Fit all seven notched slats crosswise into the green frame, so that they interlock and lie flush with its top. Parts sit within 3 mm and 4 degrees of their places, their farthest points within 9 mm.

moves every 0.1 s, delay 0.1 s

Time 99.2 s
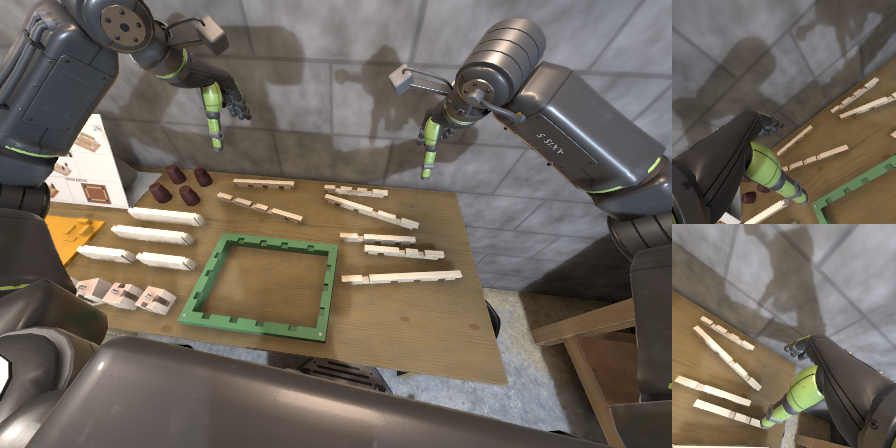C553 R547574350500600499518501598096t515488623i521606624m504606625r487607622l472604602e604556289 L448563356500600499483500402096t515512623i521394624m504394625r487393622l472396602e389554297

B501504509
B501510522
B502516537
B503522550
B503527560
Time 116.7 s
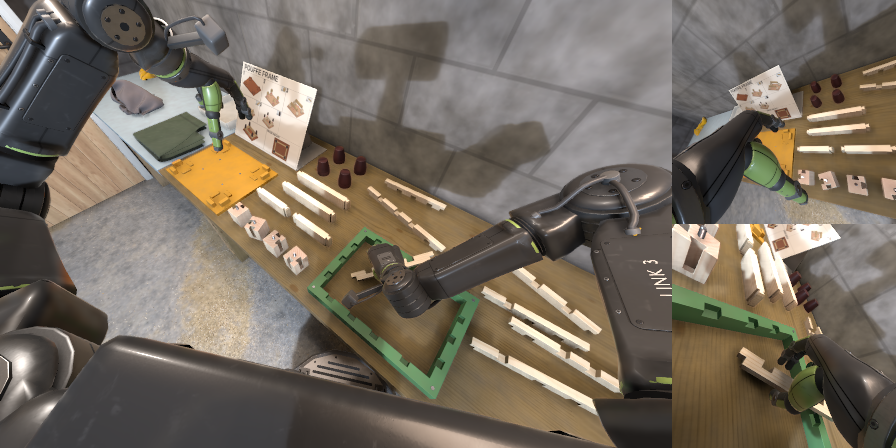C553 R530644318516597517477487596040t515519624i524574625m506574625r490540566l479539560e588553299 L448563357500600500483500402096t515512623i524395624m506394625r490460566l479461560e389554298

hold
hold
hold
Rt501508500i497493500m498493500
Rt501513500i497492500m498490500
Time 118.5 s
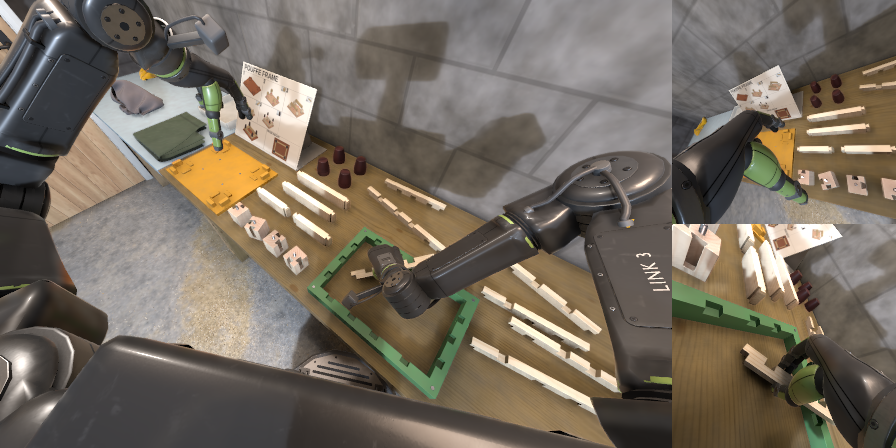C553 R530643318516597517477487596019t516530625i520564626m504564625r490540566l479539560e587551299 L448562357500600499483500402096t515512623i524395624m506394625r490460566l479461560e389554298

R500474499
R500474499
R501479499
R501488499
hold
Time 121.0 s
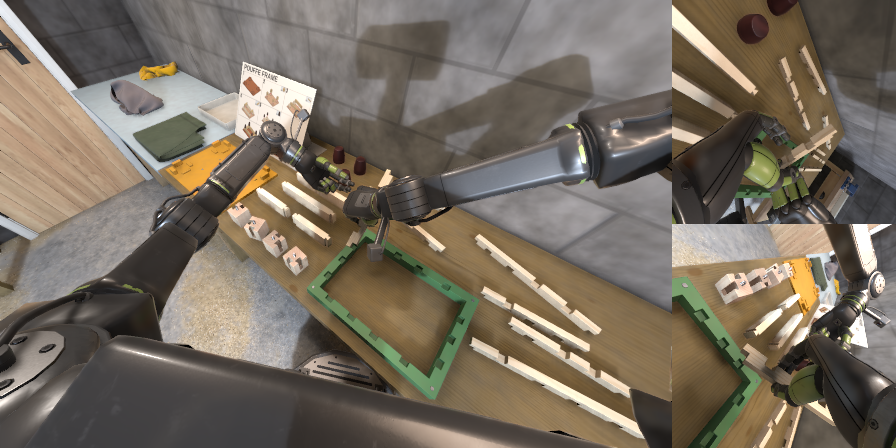C553 R519616339525591532413507549019t516530625i520564626m504564625r490540566l479539560e587526293 L507607365583499444475409466041t515481624i524425625m506425625r490460566l478461560e429589312

L519506486
L519498486
L515498488
L509498493500500500500
L505499496
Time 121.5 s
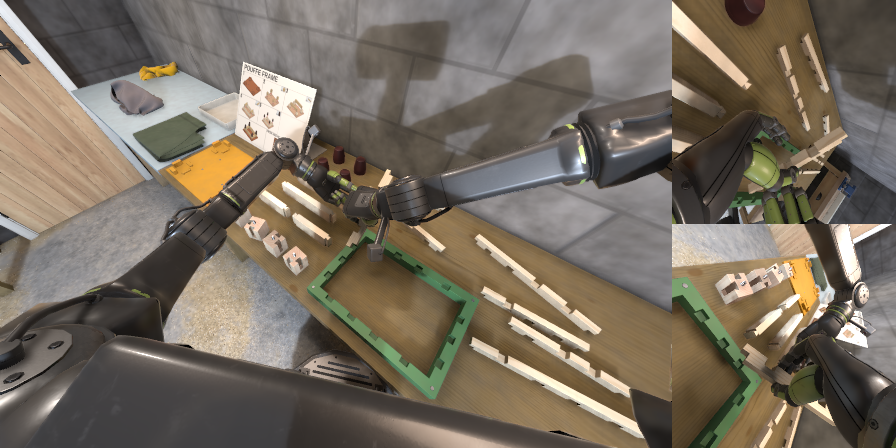C553 R519616339525591532413507549019t516530625i520564626m504564625r490540566l479539560e587526294 L516612360583497444474409466041t515481624i524425625m506424625r490460566l478461560e432594310

hold
hold
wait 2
L500498498
R500499498 L500497497
hold
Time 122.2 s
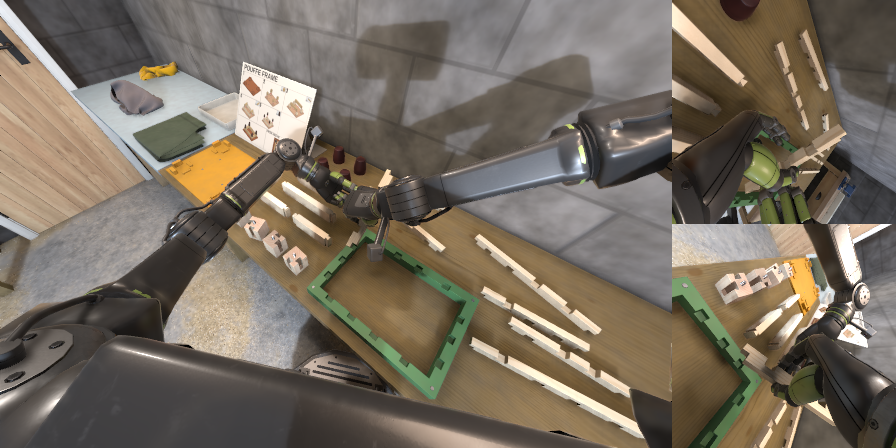C553 R519616339525591532413507549019t516530625i520564626m504564625r490540566l479539560e587526294 L516612359583497444474409467041t515481624i524425625m506424625r490460566l478461560e431595310

R500499498
hold
hold
L504499497e502498503
L508499495499501500500e503498502
L508499495
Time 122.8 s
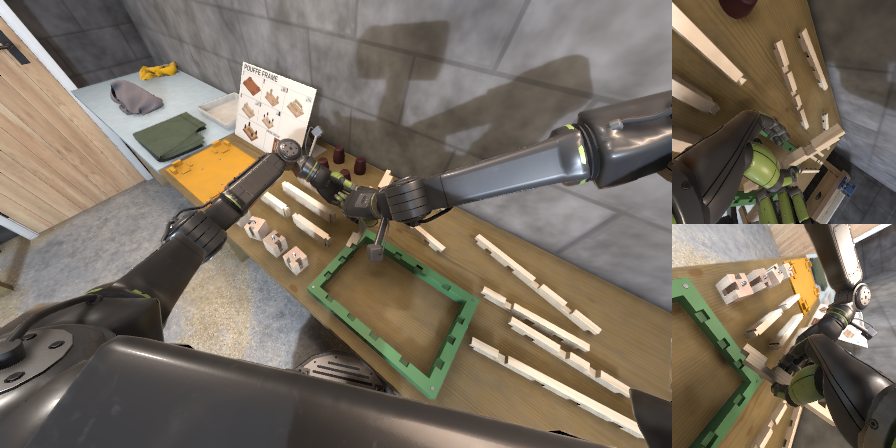C553 R519616339525591532413507549019t516530625i520564626m504564625r490540566l479539560e587526293 L518612358583497444474409467041t515481624i524425625m506424625r490460566l478461560e432594310

L507499495
L509498493
L513498490
L513498490
L510499492
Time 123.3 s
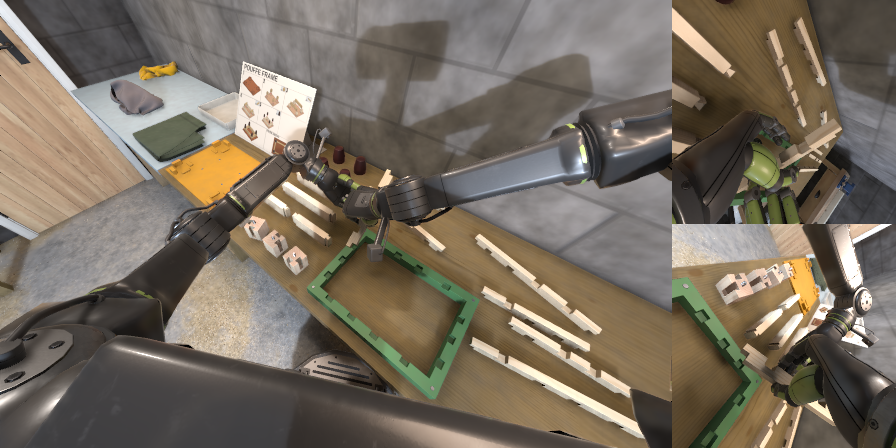C553 R519616339525591532413507549019t516530625i520564626m504564625r490540566l479539560e587525293 L523611355583496444474409468041t515481624i524425625m506424625r490460566l478461560e433595310

L505499495
L502499497
hold
hold
Lt501487501i498507501m498508502
Lt502484501
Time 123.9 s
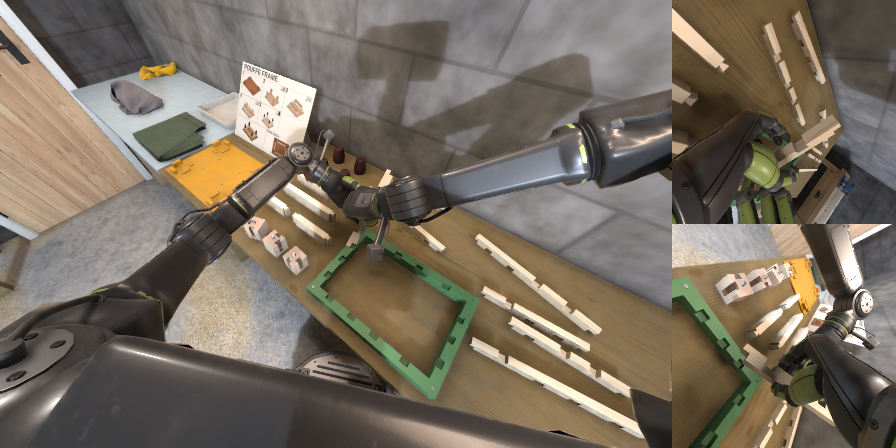C553 R519616339525591532413507549019t516530625i520564626m504564625r490540566l479539560e587525293 L525612354583496444474409468039t515480624i523426625m506426625r490460566l478461560e433596310

Li498507501m498509501
Li499510500m500509499
Li499508499
hold
Lt500496499i499505498m500506498
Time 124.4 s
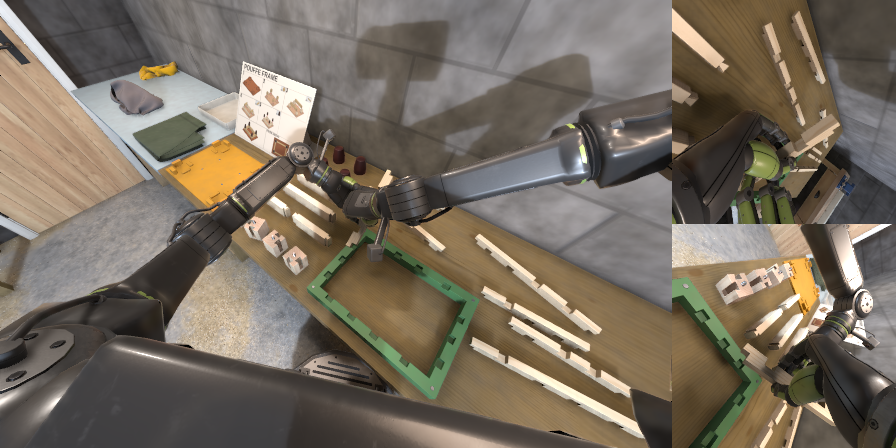C553 R519616339525591532413507549019t516530625i520564626m505564625r490540566l479539560e587525293 L525612354583496444474409468015t517468625i521437626m504437626r490460566l478461560e433596310

Lt500493498i500506498m500507497
Lt500491497i500507498m500509497
Lt499489496i500507498m500509496
Lt499488496i500508498
Lt499485495m500508496
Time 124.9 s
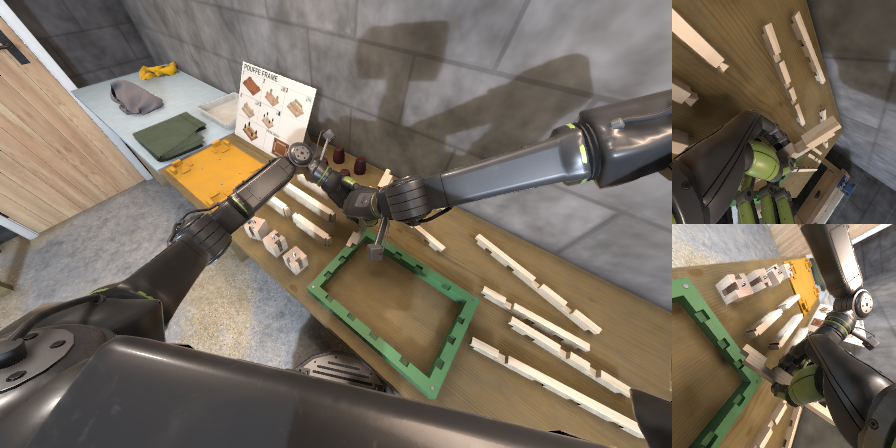C553 R519616339525591532413507549019t516530625i520564626m505564625r490540566l479539560e587525293 L525612354583496444474409468013t516468625i521440625m504440625r490460566l478461560e433596310

Rt499502499i501499499m499500500
R500499499t500501500i500499500m499500500
Rt500499500i500501500m500501500
R500498498t500498500i499503500m501503500
R500497498t500496500i499505500m500505500
Rt500485499i501514499m501514500
R499496498t499488499i502511499m501510500
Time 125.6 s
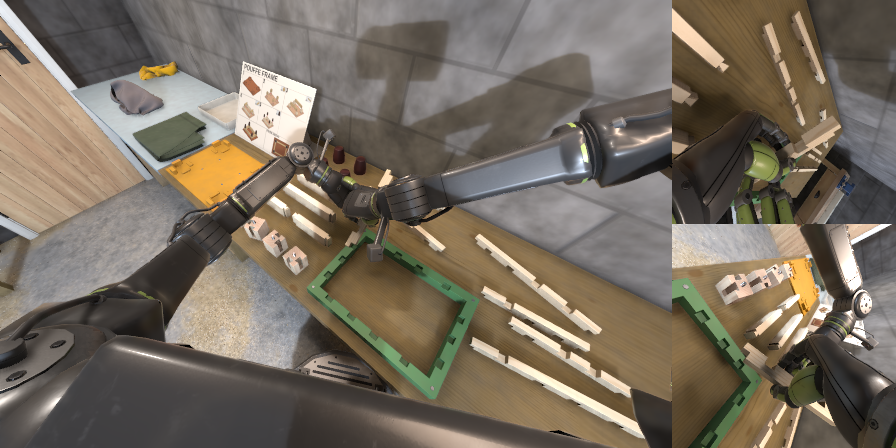C553 R519616339525591532413507549032t516524625i520571626m504570626r490540566l479539560e587525293 L525612354583496444474409468013t516468625i522440625m503440625r490460566l478461560e433596310

R498491496t499492499i503506499
R496484493m501501500
R493476490t500501500i502499500
R494469489 L500498498500500501500
R503465490500502501500 L499497494503499506500
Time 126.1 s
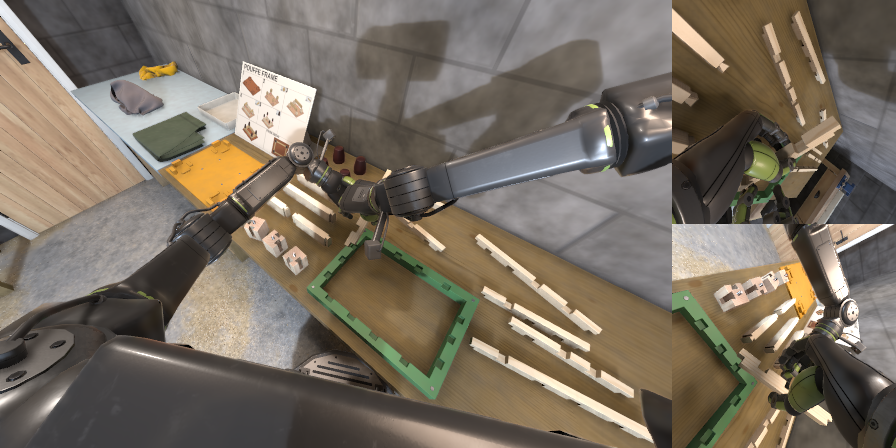C553 R516608336525591532413506549046t515516624i523577625m506577626r490540566l479539560e586520291 L525612354583496444474409468013t516468625i522440625m503440625r490460566l478461560e433596310

R515463491499506503500 L498497489506497513500
R530467489498510504500 L497496485510496520500
R542474487498513505500e534485466 L497495481512496524500
R549482486497515506500e540495464 L498494479513495527500
R550488485497516507500e547511465 L498495478513495529500
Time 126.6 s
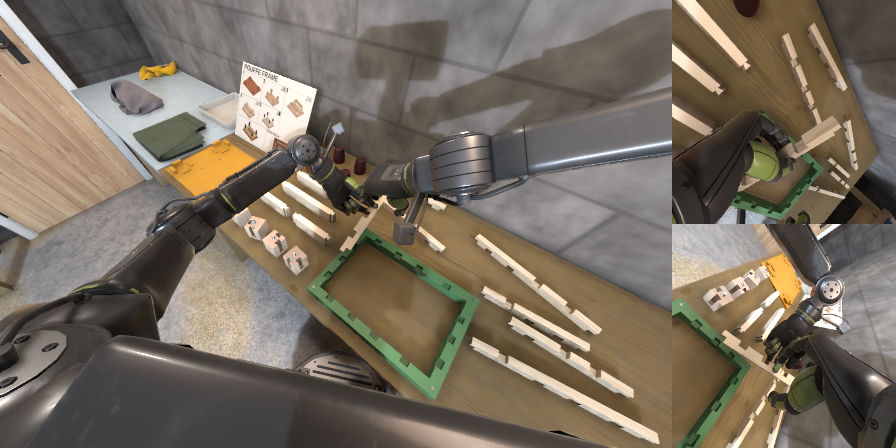C553 R533591330523594525424502565045t515517625i524577625m506577626r490540566l479539560e601508274 L523611346580536452510413452013t516468625i522440625m503440625r490460566l478461560e426588313

R551493485497516506500e550525465 L498496478513495529500
R551495485497516506500e547529461 L499496478513495528500
R551497485497516506500e542532458 L499499478513495528500
R551497484497517506500e537533455 L498501477513495529500
R550498484497517506500e531536454 L499504476513495529500e540469513
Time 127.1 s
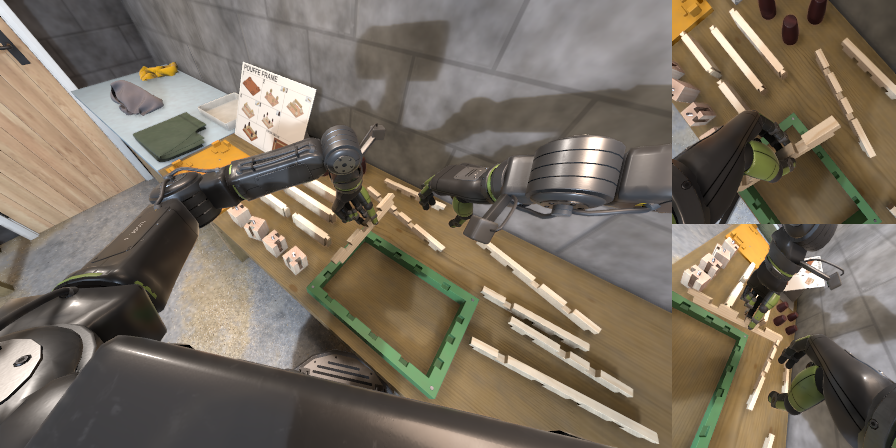C553 R560589322517598514447497585045t515517625i524577625m506577626r490540566l479539560e625524252 L521613336551581473555445437013t516468625i522440625m503440625r490460566l478461560e437575320

R550499485498516506500e525537453 L499508477513495529500e546460512
R550499485497516506500 L499516478513495529500e553461507
R551499485497517506500 L499523479513496527500e558468500
R550499485497517506500 L498529483510497521500e550482495
R548499485497516505500 L497532488507497515500e537497493
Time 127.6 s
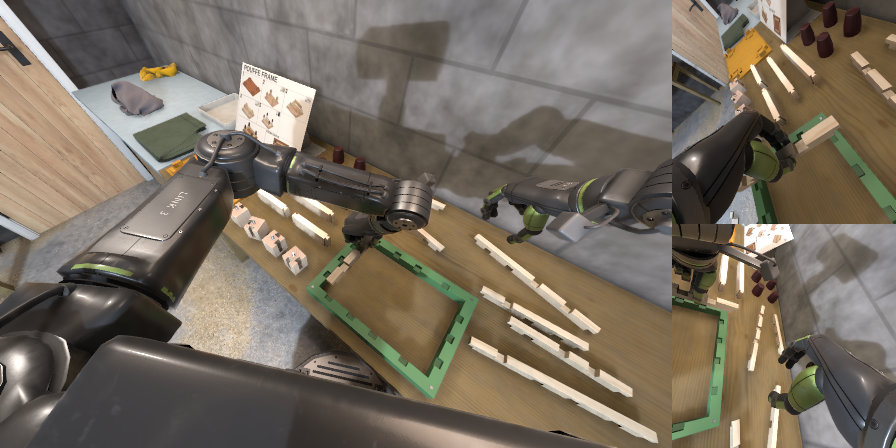C552 R587589314507600505475497597045t515517625i524577625m506577626r490540566l479539560e634542227 L519624326507600497576493435013t516468625i522440625m503440625r490460566l478461560e462558323

R543498486497514505500 L497528494503498508500e523507494
R538498488498513504500 L498521497
R530498491499510503500 L499511499
R522499493499507502500
R512499495499504501500
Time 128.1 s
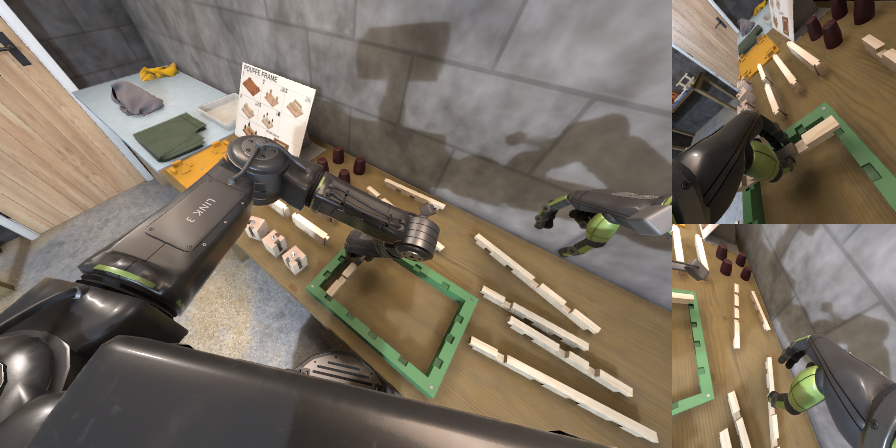C552 R605589309500600501495499600045t515517625i524577625m506577626r490540566l479539560e634552216 L518633325500600500577500437013t516468625i522440625m503440625r490460566l478461560e468561322

hold
hold
hold
hold
hold
R497498500 L498499500
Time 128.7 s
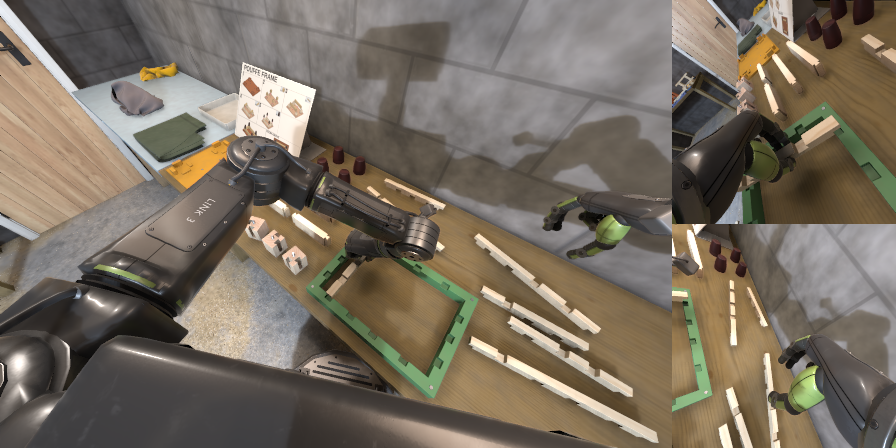C552 R607589308500600500497500600045t515517625i524577625m506577626r490540566l479539560e634554214 L518633325500600500577500437013t516468625i522440625m503440625r490460566l478461560e468561322

hold
hold
hold
L497505500
L496510501499500500500
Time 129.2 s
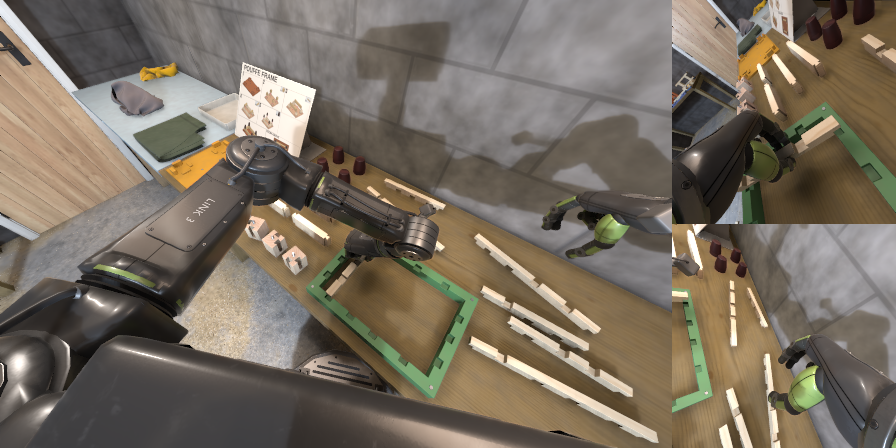C552 R606589309500600500497500600045t515517625i524577625m506577626r490540566l479539560e634554214 L518634325500600500577500437013t516468625i522440625m503440625r490460566l478461560e468562322

L496511502498500500500
L497508501
L498506500
L499505499500500499500
L499506499
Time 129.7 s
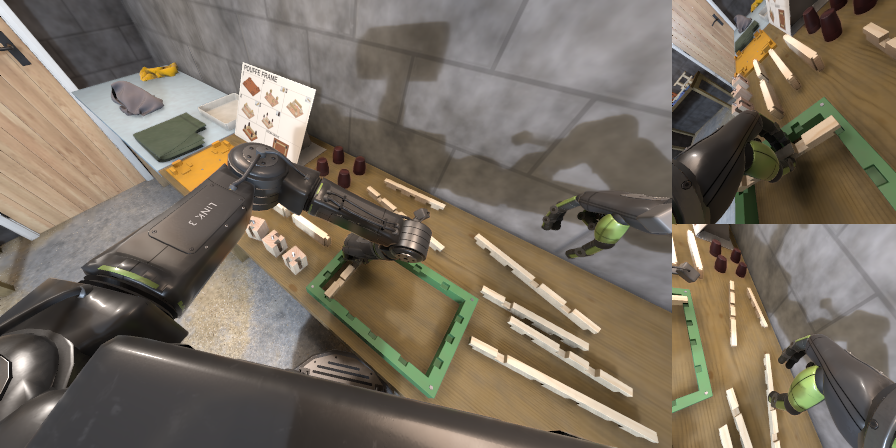C552 R606589309500600500497500600045t515517625i524577625m506577626r490540566l479539560e634554214 L517639326500600498577498437013t516468625i522440625m503440625r490460566l478461560e467565322

L499506500
L499506500
L499506499
L499506499
L499506499
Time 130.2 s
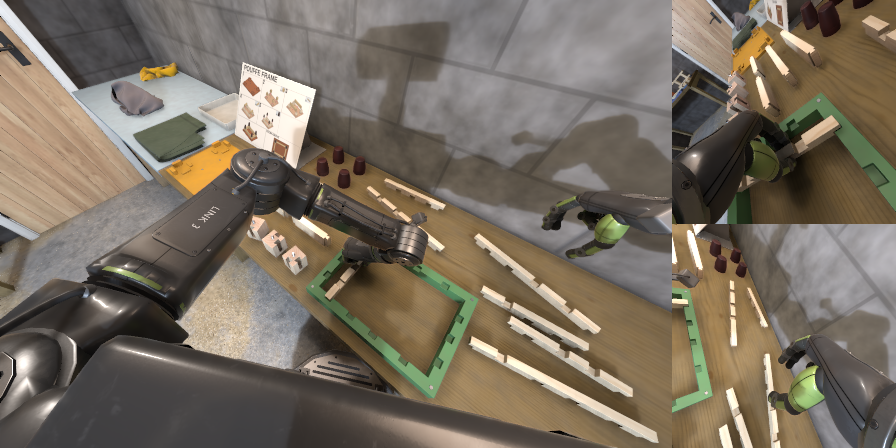C552 R606589309500600500497500600045t515517625i524577625m506577626r490540566l479539560e634554214 L517643326501600498577498437013t516468625i522440625m503440625r490460566l478461560e467567321

L499506499
L499506499
hold
hold
Lt498494500i499499500m501499501
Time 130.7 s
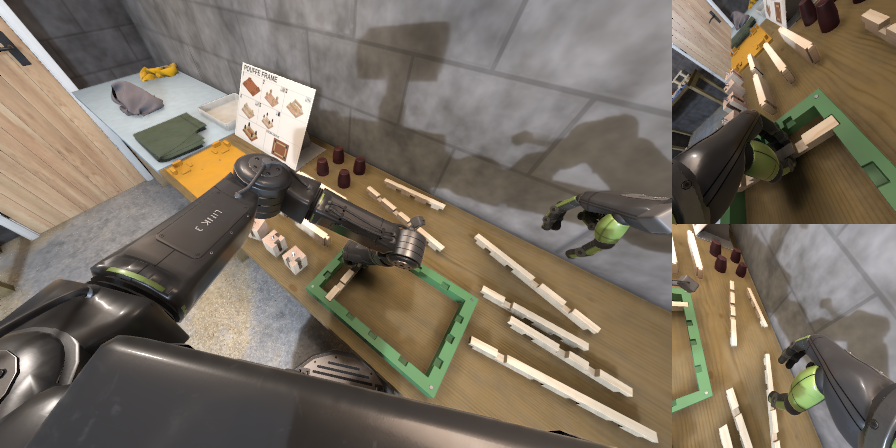C552 R606589309500600500497500600045t515517625i524577625m506577626r490540566l479539560e634554214 L517645326501600498577498437013t516468625i522440625m503440625r490460566l478461560e468569321

Lt498492499m502499501
R498499500500501500500t500504500i500496500m500496500 Lt498493499m501499500
R495499504500502500500t500510499m500495499r500500499l500500499 Lt500498499i500501500m500501499
R491500508500504500500t500503500m501497500r499500500l500499500 L498499500t501502499i501501500m499501499
R489500510500505500500t501512497i499494499m500494498r500500499l500500499 L498498500t501504499i501499499m499499499
R487500512500506500500t500497500i500499500m500501500r500500501l501500500 Lt501505500i500496500m499496500
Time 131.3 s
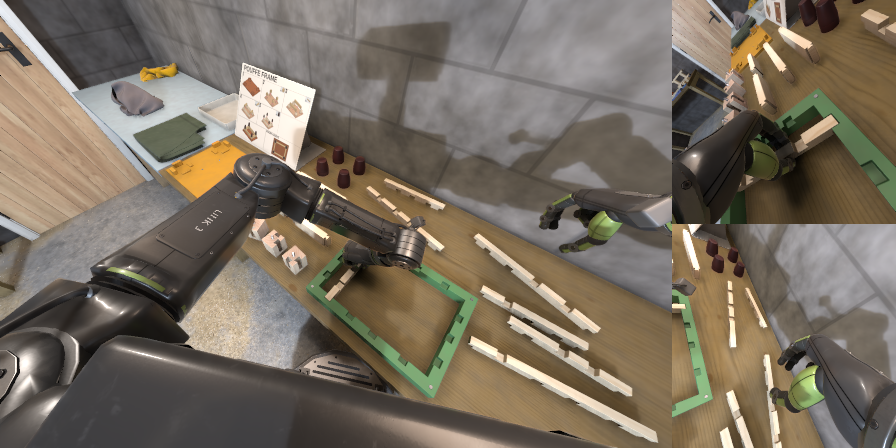C552 R604589311500600500502500600035t515523624i524573625m506573625r490540566l478539560e634550218 L517645326501600498577498437016t515469625i521438626m504438625r490460566l478461560e467568321

R481503520500509500500i500501500m500501500 L499497499t500506500i501495500m500492500
R474506530500514500500 L499494499m501491500
R469509536501516500500 L498484500t500502500i502498500m502491501
R466510539501517500500 L496472502m503493501e497482504
R466511538501518500500 L492460502500501500500m502499501e492473506
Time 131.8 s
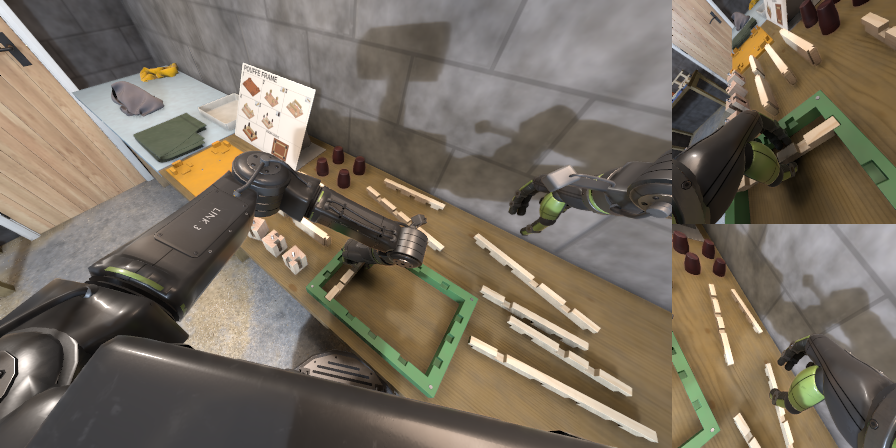C552 R594592324500600500521500598038t515521624i524573625m506573625r490540567l479539559e633538237 L517642326500600498577498437028t515475625i522433626m505431625r490460566l478461560e467567321

R467512537501518500500 L487453503500503500500m501503500
R467515536501518500500 L479451505500505500500m500504500e476461507
R468517536500518500500e464500560 L471453508500507500500e469454506
R468519536500517500500e461507555 L464456511500509501500e462455502
R469522535500516500500 L460461512500510501500e457456496
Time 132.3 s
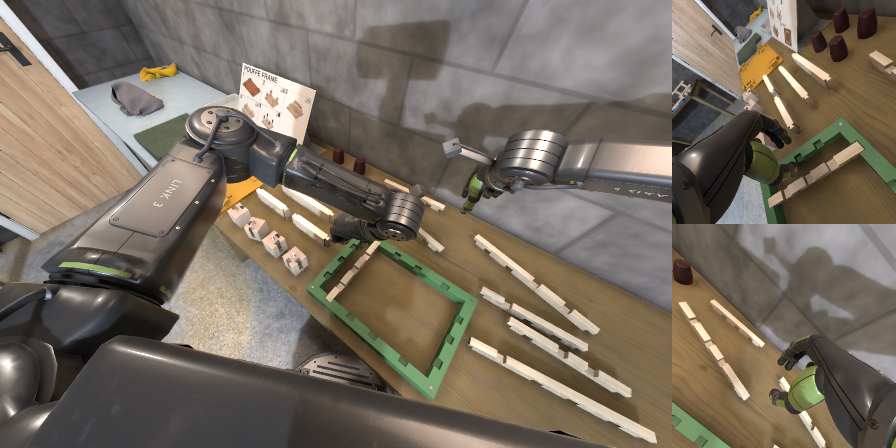C553 R576602346500600499554501584038t515520624i524573625m506573625r490540567l479539559e613531276 L507617329501600498572498430027t515475625i523432626m507432626r490460566l478461560e452544324

R470523534501515500500 L457464513501510500500e450460492
R473528531501515500500 L454469514500511500500e444472488
R475534528501513500500 L453472515500512501500
R478537524501511500500 L452474515500512501500
R484537517501508500500 L451476515501512500500
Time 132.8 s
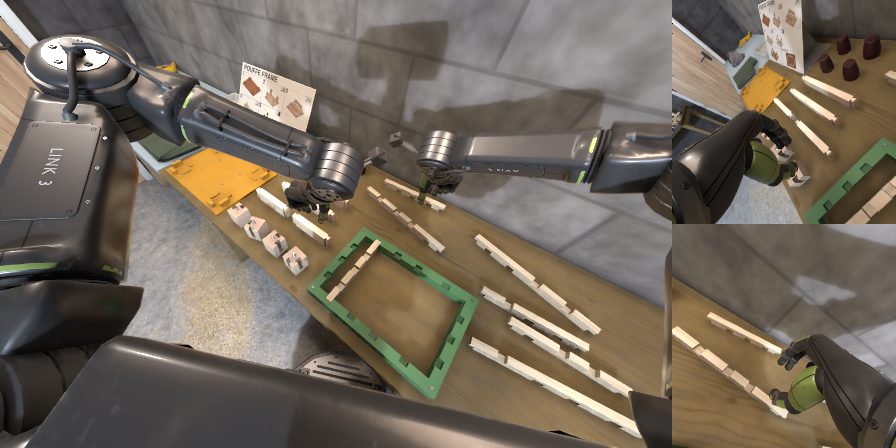C553 R562616361500600499573501568038t515520624i524573625m506573625r490540567l479539559e595539293 L486601336500600499557499418027t515475625i523432626m507432626r490460566l478461560e428530319

R490534511501506500500 L451477515501512500500
R496529505 L455481513501511500500
R499522501 L461484512501510501500
R501511500 L469489510500508501500
L477493508500506500500
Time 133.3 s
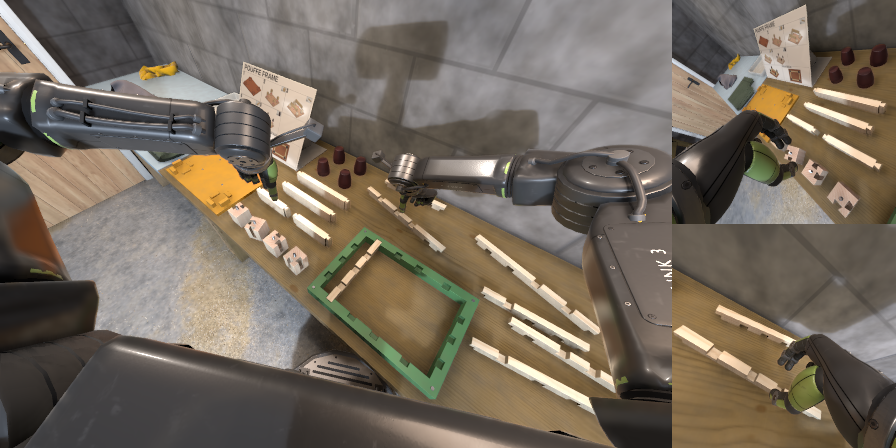C553 R558633367500600500579500561038t515520624i524573625m506573625r490540567l479539559e585551300 L462591343500600500539500408027t515475625i523432626m507432626r490460566l478461560e398531302

R501500499 L487496504
R501499498500501500500
hold
R501499499500500500500
hold
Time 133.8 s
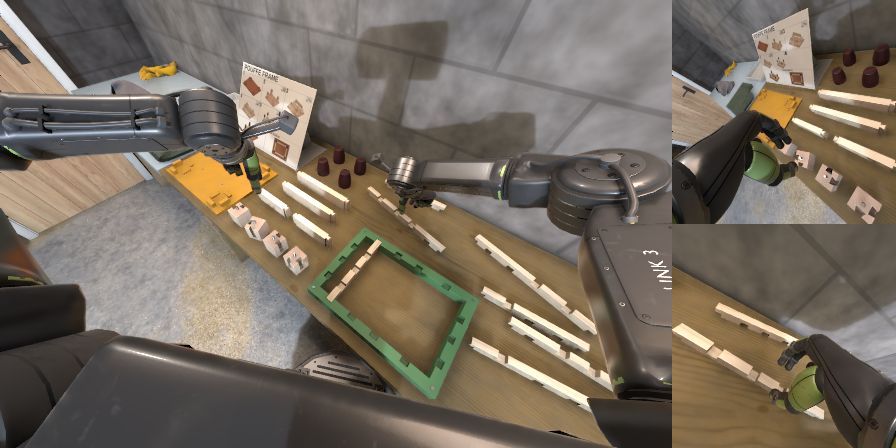C553 R558634367500600500579500561038t515520624i524573625m506573625r490540567l479539559e584552300 L455589346500600500534500406027t515475625i523432626m507432626r490460566l478461560e391534296

hold
R501499498 L501499498
R502499498 L502499498
hold
hold
hold
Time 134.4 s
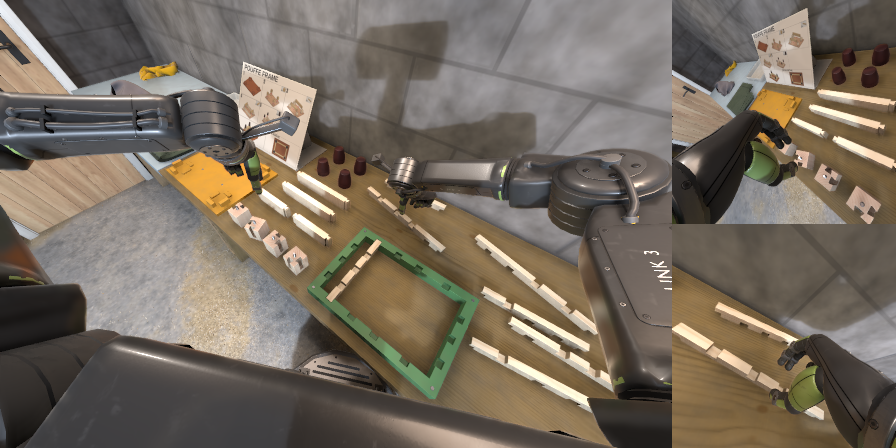C553 R558635367500600500579500561038t515520624i524573625m506573625r490540567l479539559e584552300 L455589346500600500534500406027t515475625i523432626m507432626r490460566l478461560e391533296

R501504499
R502510499
R502517499
R501519500e497518500
R501519499e499523499
R501516499
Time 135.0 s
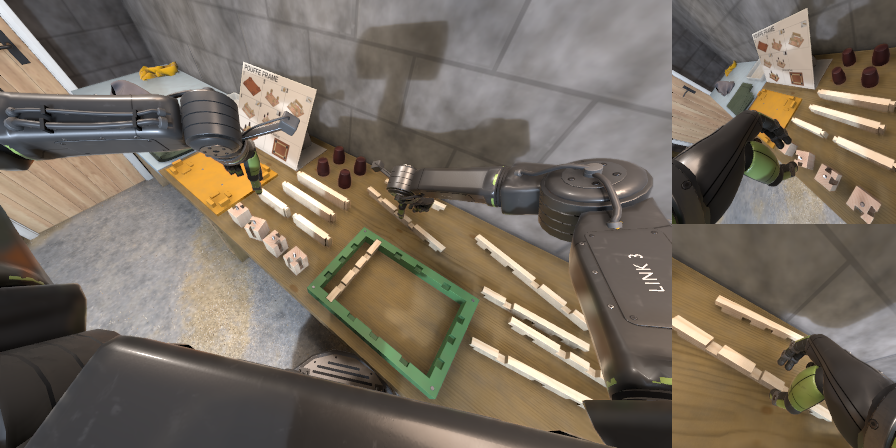C553 R558641367500600500579500561038t515520624i524573625m506573625r490540567l479539559e583557300 L455589346500600500534500406027t515475625i523432626m507432626r490460566l478461560e391533297

R501512499
R500507499
R501503499
hold
hold
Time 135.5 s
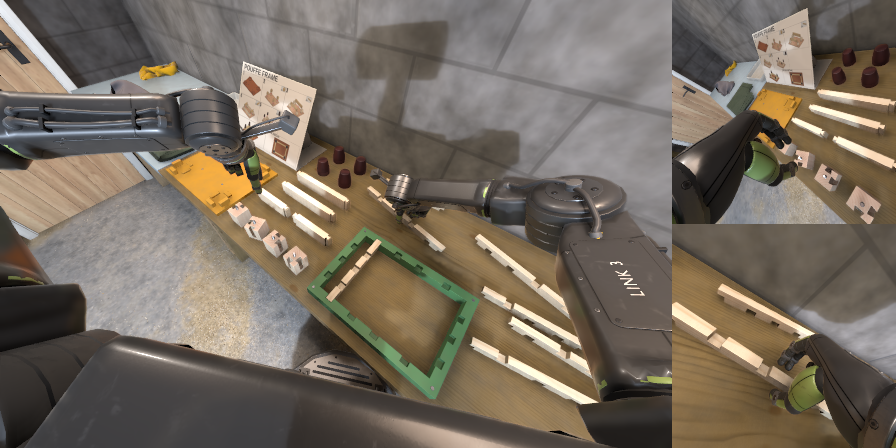C553 R559647367500600500579500561038t515520624i524573625m506573625r490540567l479539559e583562300 L455589346500600500534500406027t515475625i523432626m507432626r490460566l478461560e391533296

hold
Rt501514500i498493501m498491501
Rt501515500
Rt501513500i498493500m498491500
Ri499492499m499494499
Rt500503500m500495499
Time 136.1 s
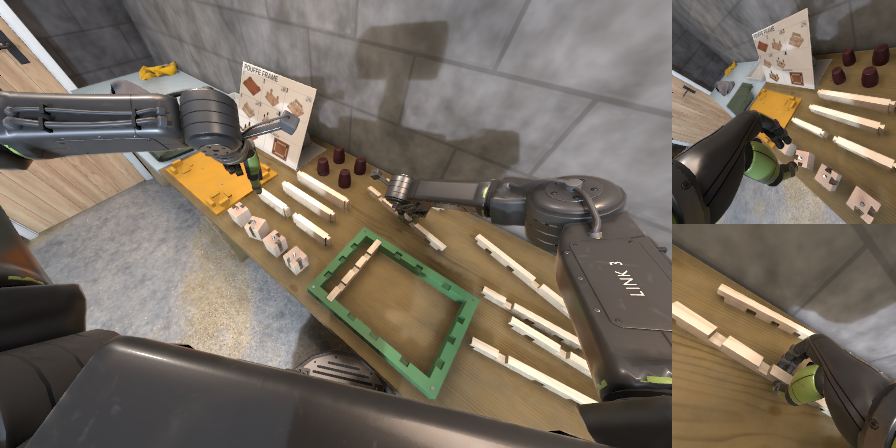C553 R559647367500600500579500561017t516533624i521566626m504565626r490540567l479539559e583562300 L455589346500600500534500406027t515475625i523432626m507432626r490460566l478461560e391533296

Rt500504500m500492499
Rt500507499i500495500m500491498
Rt500510497i499493499m500490497
Rt500513496i499492499m501491496
Rt500514495i499492498m501491495
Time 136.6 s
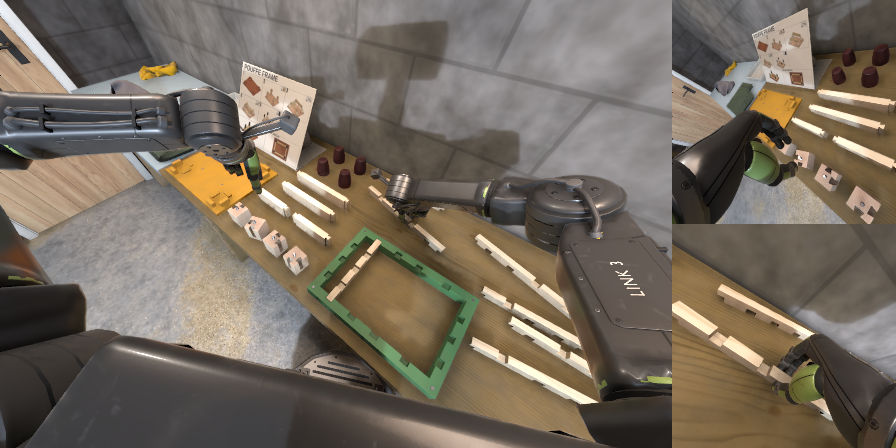C553 R559647368500600500579500561013t516532625i521561626m504560626r490540567l479539559e583562300 L455589346500600500534500406027t515475625i523432626m507432626r490460566l478461560e391533296

Rt500516495m501493496
hold
hold
R500494499
R500488499
R501479499
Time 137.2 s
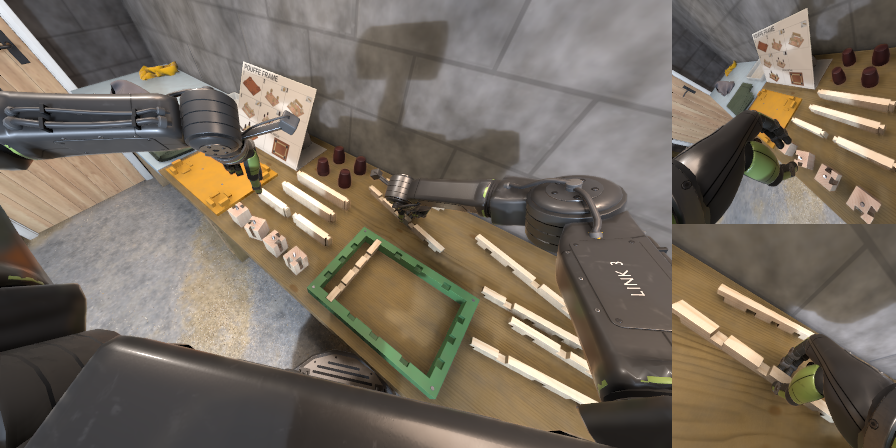C553 R558646367500600500579500561013t516532625i520561626m504560625r490540567l479539559e583561300 L455589346500600500534500406027t515475625i523432626m507432626r490460566l478461560e391533296

R501473498
R501473499
R501479499
R501488499
hold
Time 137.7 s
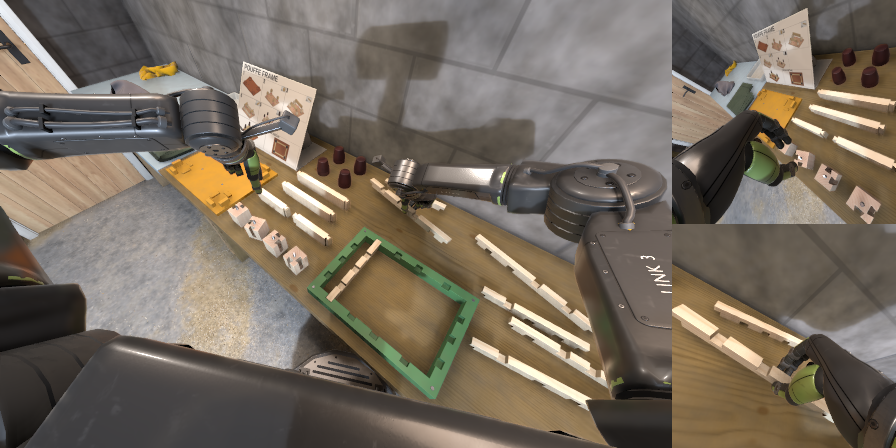C553 R558634368500600500579500561013t516532625i520561626m504560625r490540567l479539559e586554299 L455589346500600500534500406027t515475625i523432626m507432626r490460566l478461560e391533296

hold
hold
R498490494500505500500
R495482487500512500500
R492482480501520500500 L501498498
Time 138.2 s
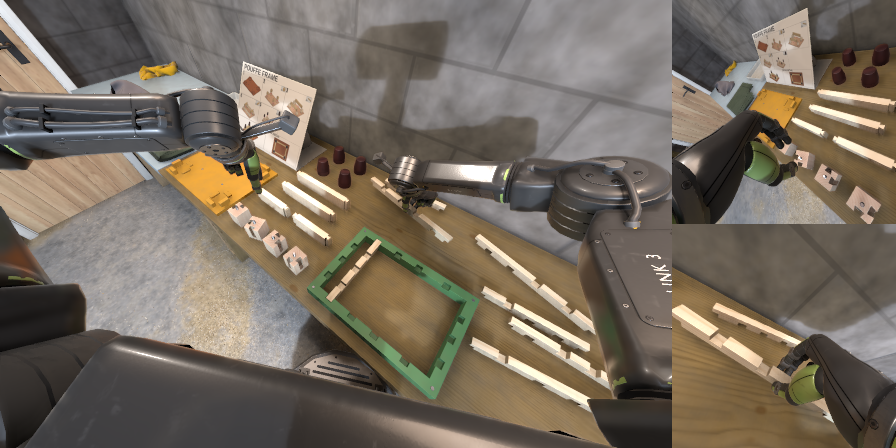C553 R558632366500600500582500557013t516532625i520561626m504560625r490540567l479539559e585552299 L455589346500600500534500406027t515475625i523432626m506432626r490460566l478461560e391533296

R490488474501526500500
R488494471500530501500
R487498470500531501500 L501499499
R487500470500532500500
R488499469500532500500
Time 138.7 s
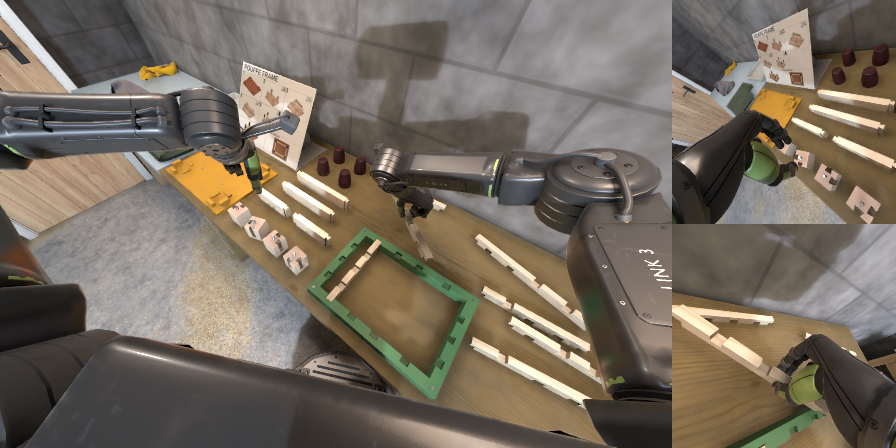C553 R552627352500600501599500510013t516532625i520561626m504560625r490540567l479539559e579554302 L455589346500600500534500406027t515475625i523432626m507432626r490460566l478461560e391533297

R488499469500532500500e487505504
R487500469500532500500e488498503
R487499469500532500500e489494503 Le502499501
R488499469500532500500e494497502
R488500469500532500500e497496501
